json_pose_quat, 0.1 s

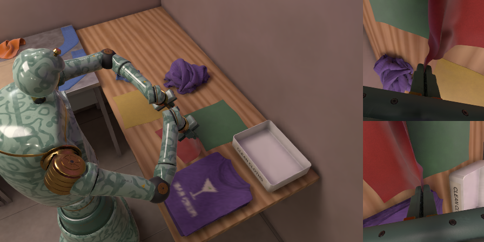R 584 -111 926, 50 0 -87, 87 1 50, 3. L 576 118 923, 49 29 -82, -87 14 -47, 2. Base. Camera 198 -813 1984, 27 58 -77, 89 -45 -3
{"right": {"position": [0.584, -0.111, 0.926], "rotation": [0.183, 0.680, 0.687, 0.181], "gripper": 0.003}, "left": {"position": [0.576, 0.118, 0.923], "rotation": [0.292, -0.653, 0.696, -0.067], "gripper": 0.002}, "base": [0.000, 0.000, 0.000]}

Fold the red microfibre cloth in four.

{"right": {"position": [0.593, -0.111, 0.917], "rotation": [0.183, 0.679, 0.687, 0.184], "gripper": 0.004}, "left": {"position": [0.585, 0.117, 0.915], "rotation": [0.293, -0.652, 0.696, -0.069], "gripper": 0.000}}
